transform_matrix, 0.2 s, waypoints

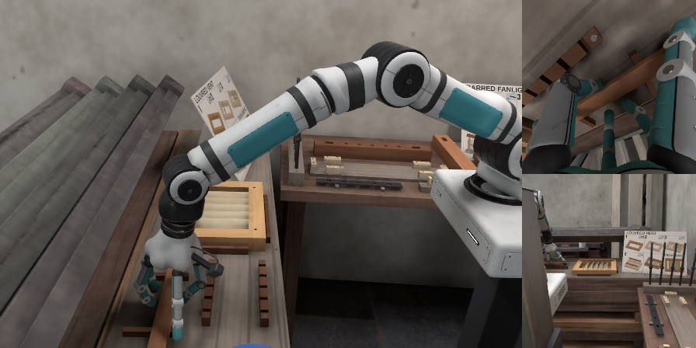R 764 194 849, 17 0 -99, 99 1 17, 46, tips 0 -31 146, 109 -35 132, 18 24 146, -18 25 147, -112 -36 130. Camera 619 901 1446, -3 -90 -43, -100 2 4
matrix: -0.011 0.986 0.169 0.764 1.000 0.011 -0.001 0.194 -0.002 0.169 -0.986 0.849; gripper: 0.046; thumb: 0.000 -0.031 0.146; index: 0.109 -0.035 0.132; middle: 0.018 0.024 0.146; ring: -0.018 0.025 0.147; little: -0.112 -0.036 0.130

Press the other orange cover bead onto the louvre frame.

matrix: -0.010 0.986 0.165 0.765 1.000 0.011 0.000 0.194 -0.002 0.165 -0.986 0.837; thumb: 0.000 -0.032 0.146; index: 0.113 -0.036 0.129; middle: 0.019 0.025 0.146; little: -0.114 -0.037 0.128
